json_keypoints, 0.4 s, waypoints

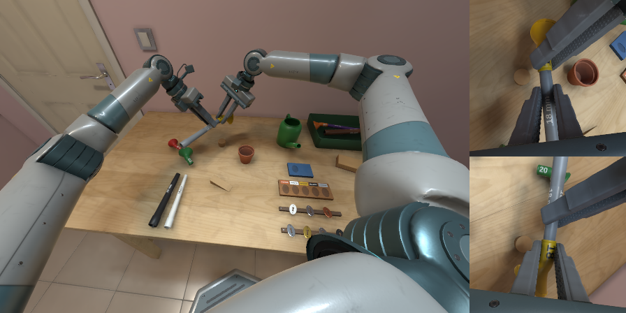R 690 -243 170, 28 42 -86, 81 38 45, 21. L 673 -192 168, -14 -54 -83, -85 -37 38, 18. Base. Head -26 46. Camera 129 -37 547, 62 -30 -72, -43 -90 0
{"right": {"points": [655.8, -293.6, 273.5, 673.2, -251.1, 160.8, 706.1, -235.4, 179.2]}, "left": {"points": [689.4, -127.9, 267.9, 656.5, -199.3, 175.2, 688.7, -185.1, 160.7]}, "base": [0.0, 0.0, 0.000], "head": [-0.450, 0.798]}

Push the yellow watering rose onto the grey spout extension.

{"right": {"points": [659.0, -299.0, 272.7, 682.0, -249.8, 165.3, 698.2, -241.8, 174.3]}, "left": {"points": [685.9, -127.5, 267.5, 663.3, -197.8, 172.4, 680.1, -190.2, 164.9]}, "base": [-0.1, -0.1, 0.000], "head": [-0.444, 0.796]}
